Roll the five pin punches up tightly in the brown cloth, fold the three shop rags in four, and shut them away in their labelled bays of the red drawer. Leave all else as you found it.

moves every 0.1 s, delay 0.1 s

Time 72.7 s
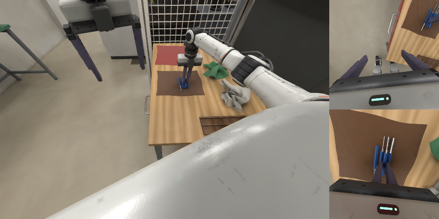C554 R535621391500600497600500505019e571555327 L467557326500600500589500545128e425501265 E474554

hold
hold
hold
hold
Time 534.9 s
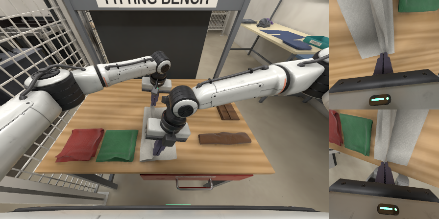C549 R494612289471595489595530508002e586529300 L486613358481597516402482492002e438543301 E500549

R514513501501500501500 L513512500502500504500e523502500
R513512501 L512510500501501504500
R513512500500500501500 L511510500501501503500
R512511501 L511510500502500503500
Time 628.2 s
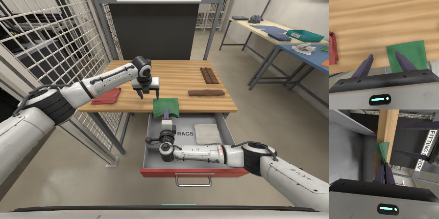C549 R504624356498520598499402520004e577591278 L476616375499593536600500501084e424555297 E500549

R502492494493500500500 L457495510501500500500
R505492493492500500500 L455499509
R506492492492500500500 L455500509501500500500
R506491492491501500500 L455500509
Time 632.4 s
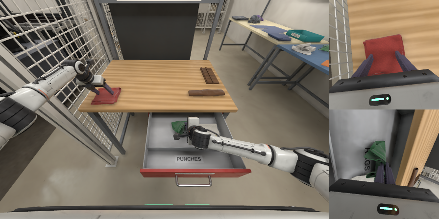C549 R535644345499570571499429570004e605584270 L401623392500591542600500502084e404555289 E500549

R500506495498500500500 L500503500
R500506495498500500500 L500503500
R500505495498500500500 L500503500
R500505495498500500500e501498501 L500503500
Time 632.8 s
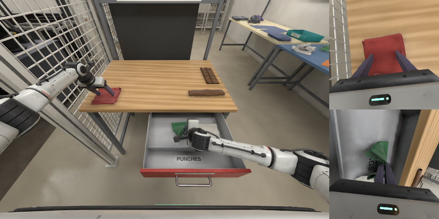C549 R536647342499572569499431572004e605585269 L401625392499591542600500502084e405556289 E500549

R500505495498500500500 L500503500
R500505495498500500500 L501503500
R500507494497500500500 L504502500
R500508494496500500500 L508501499
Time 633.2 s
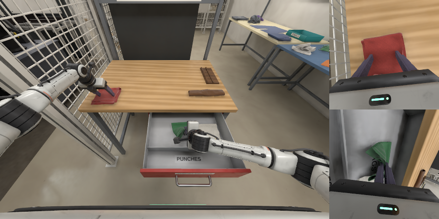C549 R536649340499574567499433574004e605585269 L401626392499591542600500502084e405556289 E500549

R500508494496500500500 L509501499
R500508494496500500500 L509501499
R500508494496500500500 L510501499
R500508494496500500500 L510501499
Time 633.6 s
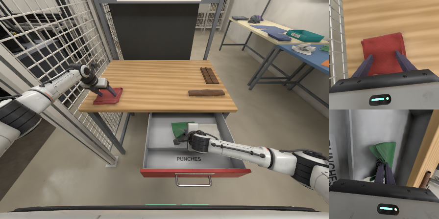C549 R536652337499578563499437578004e605585269 L405626392499591542600500502084e405557289 E500549

R500506495496500500500 L513501499e499498500
R500505496496500500500 L516501498
R500504497497500500500 L517501498
R500504498497500500500 L517501498499501500500
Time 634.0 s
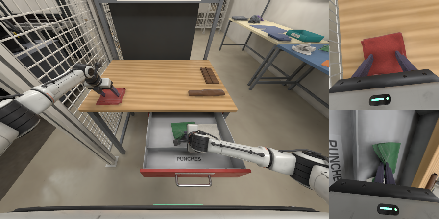C549 R536655335499581558499442581004e605585269 L411626391499591542600500502084e404556288 E500549

R500504497497500500500 L518501498
R500504498497500500500 L518501498
R500504497497500500500 L517501498
R499504497497500500500 L516501498499500500500
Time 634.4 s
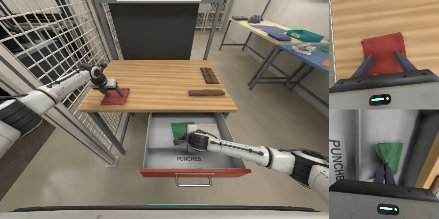C549 R536657334499584555499445584004e604585269 L418626390499591541600500501084e405557289 E500549

L510501498
hold
L500501500
hold
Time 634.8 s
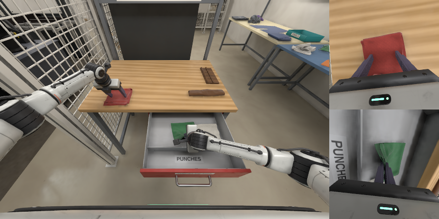C549 R536658333499585553499447585004e604585270 L423626390499591541600501501084e406557289 E500549

L502501500
R501502499499500500500 L508501500
R501504498497500500500 L515501499
R500505498496500500500 L519501498
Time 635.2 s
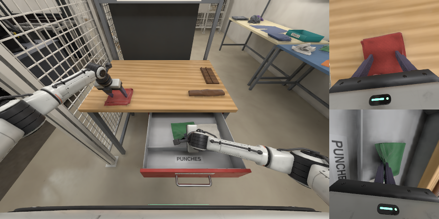C549 R536659333499585552499448585004e604585270 L425626390499591541600500501084e407557290 E500549

R499504498497500500500 L520501497
R500504498497500500500 L519501497
R500505497497500500500 L518501498
R500503499498500500500 L511501499
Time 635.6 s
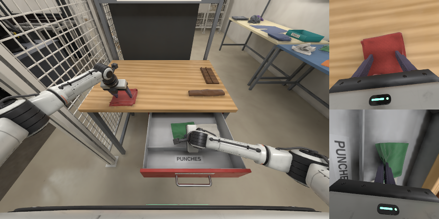C549 R536660332499588548499452588004e603585270 L433626389499591541600501501084e409558290 E500549

hold
hold
hold
R500500500499500500510 L509501499
R500499499499500500509 L519501498
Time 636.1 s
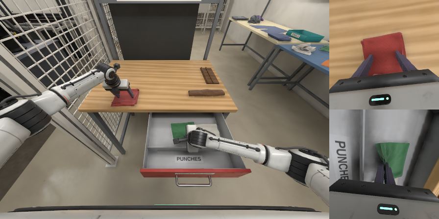C549 R536661332500588547499453588004e603585271 L435626388499591541600501501084e410558291 E500549

R500499500498500500500 L523501497e508498504
R500499500498500500515 L523501497
R500499500 L523501498
R500499499499500500500 L521501498
